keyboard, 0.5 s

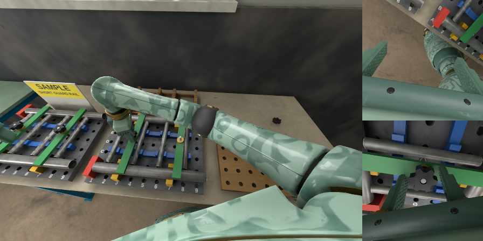R -203 417 272, -1 100 0, 30 0 -95, 52. L -393 197 109, 1 100 0, 97 -1 26, 110. Base. Head -15 51. Camera 523, 0 77 63, 100 0 0

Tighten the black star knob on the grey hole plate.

R> x34
